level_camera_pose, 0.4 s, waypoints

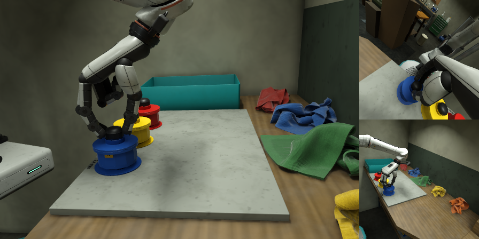R -153 191 570, 0 100 -1, -100 0 -3, 32, tips 21 39 176, 34 92 178, 9 92 177, -14 58 81, -31 59 73. Base. Camera 1095, -2 30 95, 100 5 0
R462548393500600499400500497032t500500500i500500500m500500500r500500500l500500500 B500500500

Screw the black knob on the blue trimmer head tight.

R461548393500600501430499572018t500501500r500501499
